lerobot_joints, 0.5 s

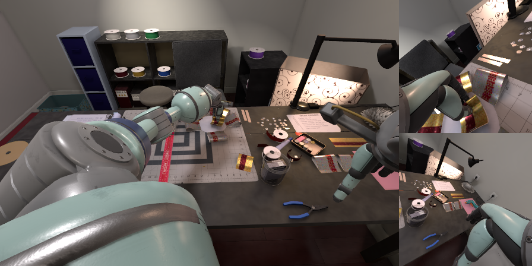R joints 96 11 -84 116 -119 102 -80, 450 60 310, 0 0 -100, 100 0 0, 96, tips 15 -12 123, 21 106 124, 4 106 125, -13 107 122. L joints 38 48 -24 51 36 -52 28, 614 622 30, -1 -1 -100, -81 -58 2, 4, tips 15 -36 124, 21 -55 125, 4 -55 125, -13 -50 122. Torso joints 410. Camera 99 68 611, 43 60 -67, 81 -59 -1
{"right_j1.pos": 95.5, "right_j2.pos": 11.3, "right_j3.pos": -84.3, "right_j4.pos": 116.1, "right_j5.pos": -119.3, "right_j6.pos": 102.3, "right_j7.pos": -80.0, "right_grip.pos": 100, "right_thumb_x.pos": 14.9, "right_thumb_y.pos": -12.0, "right_thumb_z.pos": 123.1, "right_index_x.pos": 21.1, "right_index_y.pos": 105.6, "right_index_z.pos": 124.2, "right_middle_x.pos": 3.9, "right_middle_y.pos": 106.3, "right_middle_z.pos": 125.3, "right_ring_x.pos": -12.6, "right_ring_y.pos": 106.7, "right_ring_z.pos": 121.6, "left_j1.pos": 38.3, "left_j2.pos": 47.7, "left_j3.pos": -24.4, "left_j4.pos": 51.4, "left_j5.pos": 36.3, "left_j6.pos": -51.9, "left_j7.pos": 27.6, "left_grip.pos": 4, "left_thumb_x.pos": 15.3, "left_thumb_y.pos": -35.9, "left_thumb_z.pos": 124.5, "left_index_x.pos": 20.7, "left_index_y.pos": -54.8, "left_index_z.pos": 125.2, "left_middle_x.pos": 4.1, "left_middle_y.pos": -54.9, "left_middle_z.pos": 125.2, "left_ring_x.pos": -12.5, "left_ring_y.pos": -49.7, "left_ring_z.pos": 122.1, "t1.pos": 409.7}

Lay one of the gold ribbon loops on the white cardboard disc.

{"right_j1.pos": 95.5, "right_j2.pos": 11.3, "right_j3.pos": -84.3, "right_j4.pos": 116.1, "right_j5.pos": -119.3, "right_j6.pos": 102.3, "right_j7.pos": -80.1, "right_grip.pos": 100, "right_thumb_x.pos": 14.9, "right_thumb_y.pos": -12.0, "right_thumb_z.pos": 123.1, "right_index_x.pos": 21.1, "right_index_y.pos": 105.6, "right_index_z.pos": 124.2, "right_middle_x.pos": 3.9, "right_middle_y.pos": 106.3, "right_middle_z.pos": 125.3, "right_ring_x.pos": -12.6, "right_ring_y.pos": 106.7, "right_ring_z.pos": 121.6, "left_j1.pos": 39.3, "left_j2.pos": 46.3, "left_j3.pos": -24.9, "left_j4.pos": 48.4, "left_j5.pos": 35.5, "left_j6.pos": -50.0, "left_j7.pos": 26.7, "left_grip.pos": 4, "left_thumb_x.pos": 15.6, "left_thumb_y.pos": -37.3, "left_thumb_z.pos": 123.9, "left_index_x.pos": 20.7, "left_index_y.pos": -54.4, "left_index_z.pos": 125.1, "left_middle_x.pos": 4.1, "left_middle_y.pos": -55.7, "left_middle_z.pos": 125.4, "left_ring_x.pos": -12.5, "left_ring_y.pos": -49.6, "left_ring_z.pos": 122.0, "t1.pos": 409.7}
